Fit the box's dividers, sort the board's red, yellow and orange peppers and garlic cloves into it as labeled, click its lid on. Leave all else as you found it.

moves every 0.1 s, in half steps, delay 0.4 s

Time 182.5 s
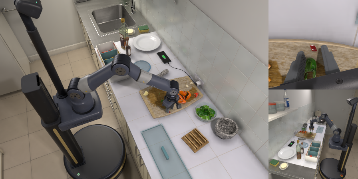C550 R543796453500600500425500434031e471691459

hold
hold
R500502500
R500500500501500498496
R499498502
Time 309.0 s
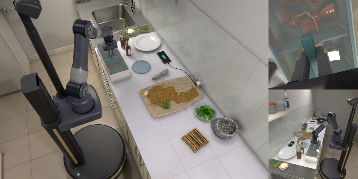C550 R439780579500600500407500463016e415670515

hold
hold
R502496496
R502496495
R502496495
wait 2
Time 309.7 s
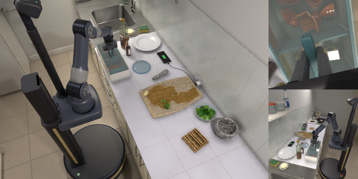C550 R439780579500600500407500463016e415670515

hold
R500502500
R501506498
R499512497
R499516497
R499524497
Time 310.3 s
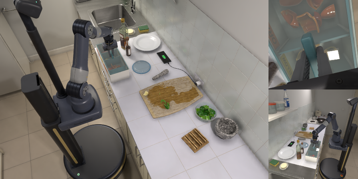C550 R439780579501600500407500463016e415670514

R499530497
hold
hold
R499518497
R499506497
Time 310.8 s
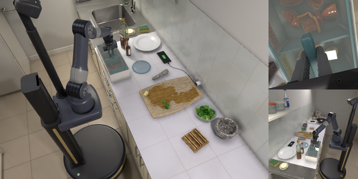C550 R440780579503600500407502463016e415670515

R497498497
R495492496
R495492496
R499492497
hold
hold
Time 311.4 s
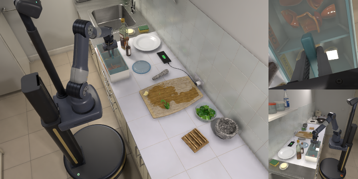C550 R439780579501600500407501463016e415670514

R500502500
R498504499
R498506499
R499506497
R501508498
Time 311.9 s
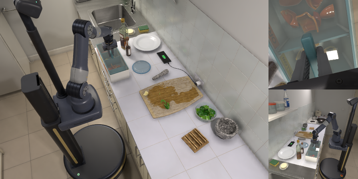C550 R439779579501600500407500463016e415669514

R500508500
hold
hold
R500512500
R500518500
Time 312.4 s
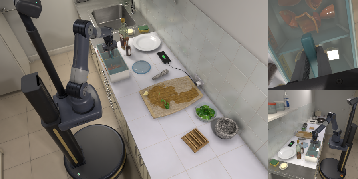C550 R439781579500600499407499463016e415670515

R500522500
R500526500
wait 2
R500518500
R498508499
R498498499
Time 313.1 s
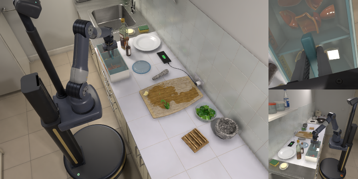C550 R439781579500600499407500463016e415670516

R498492499
R498490499
hold
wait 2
R500494500
R500500500501500498536
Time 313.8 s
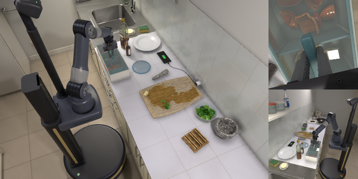C550 R439781579500600499407500463016e415670515

R500502500
hold
hold
hold
hold
R498500495
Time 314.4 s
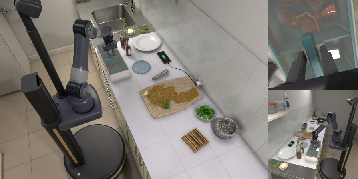C550 R439781579501600500407501463037e415670515

R498484495
R498460495
R499430493
R497410488500500500540
R488402473502500501540
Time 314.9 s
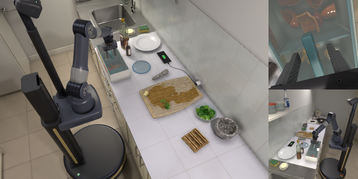C550 R439781579501600499407500463052e415670515

R479410454499500502540
R468422433500500500540
R462438422500500500536
R462446418
R466452424
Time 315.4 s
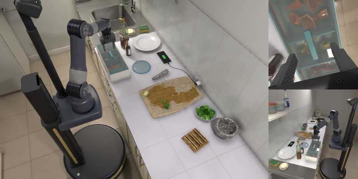C550 R437760575500600500407501463069e411663505

R473462438
R480476456
R490488478
hold
hold
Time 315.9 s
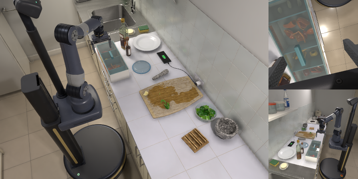C550 R428743556501600501407501463110e402655481

hold
hold
hold
hold
hold
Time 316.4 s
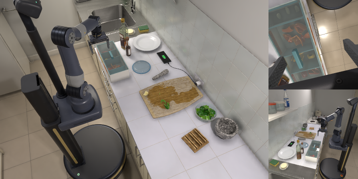C550 R426741552500600500407500463110e400654475

hold
hold
hold
hold
hold
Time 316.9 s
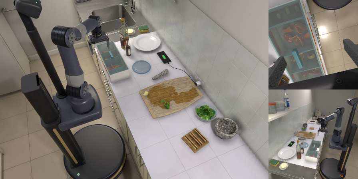C550 R426741552500600500407500463110e400654475

hold
hold
hold
hold
hold
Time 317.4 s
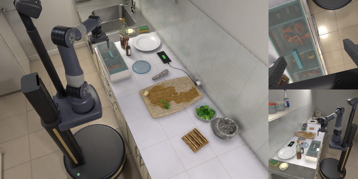C550 R426741552500600500407500463110e400654475

done
